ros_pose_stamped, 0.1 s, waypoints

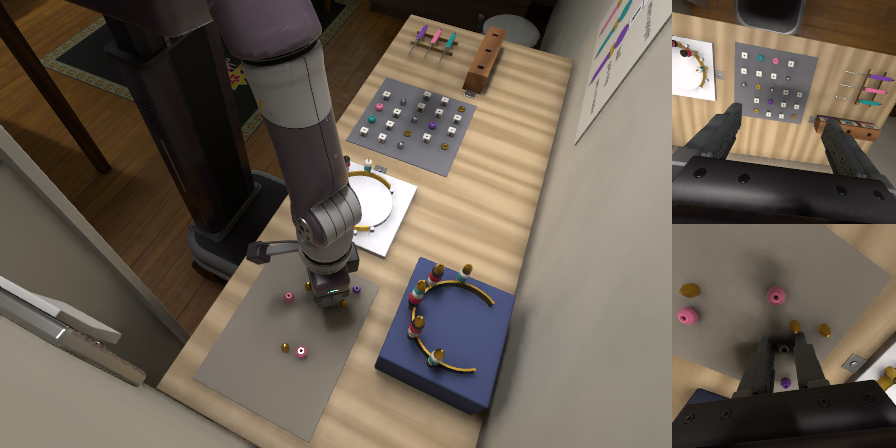R 399 -335 798, -1 0 -100, -65 76 0, 27. L 345 136 1062, 0 0 -100, 0 100 0, 94. Base. Camera 518 -566 1398, -22 49 -84, 90 44 3
right_pose: {position: {x: 0.3993, y: -0.3355, z: 0.7980}, orientation: {x: 0.344, y: -0.939, z: -0.001, w: 0.006}}
right_gripper: {position: 0.0265}
left_pose: {position: {x: 0.3450, y: 0.1361, z: 1.0617}, orientation: {x: 0.000, y: -1.000, z: 0.002, w: 0.001}}
left_gripper: {position: 0.0940}
base: {forward: 0.0000, left: 0.0000, turn_left: 0.000}

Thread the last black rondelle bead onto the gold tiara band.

right_pose: {position: {x: 0.3998, y: -0.3356, z: 0.7981}, orientation: {x: 0.342, y: -0.940, z: 0.000, w: 0.005}}
right_gripper: {position: 0.0095}
left_pose: {position: {x: 0.3449, y: 0.1361, z: 1.0618}, orientation: {x: 0.000, y: -1.000, z: -0.001, w: 0.001}}
base: {forward: -0.0003, left: 0.0002, turn_left: 0.000}
